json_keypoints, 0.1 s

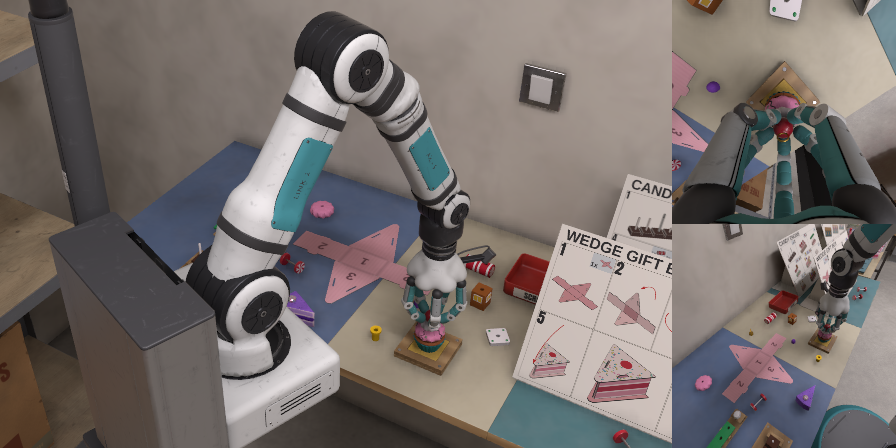R 474 8 99, 0 0 -100, -97 -23 0, 24, tips 0 -20 147, 19 -6 147, 12 16 147, -12 16 147, -20 -6 146. Base. Camera -401 -798 1190, 50 62 -60, 78 -62 1
{"arm": {"points": [474.7, 7.4, 218.7, 495.8, 12.8, 98.7, 452.9, 2.8, 98.7], "thumb": [0.0, -19.7, 146.7], "index": [19.2, -6.2, 146.5], "middle": [11.9, 16.0, 146.6], "ring": [-11.9, 16.5, 146.7], "little": [-19.9, -6.3, 146.4]}, "base": [0.0, 0.0, 0.000]}

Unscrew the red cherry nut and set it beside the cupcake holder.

{"arm": {"points": [474.8, 8.0, 218.9, 491.7, 14.4, 98.8, 456.9, 2.2, 99.0], "thumb": [0.0, -17.9, 146.7], "index": [14.2, -4.7, 146.5], "middle": [9.0, 12.1, 146.6], "ring": [-10.5, 14.6, 146.2], "little": [-16.0, -5.3, 146.4]}}
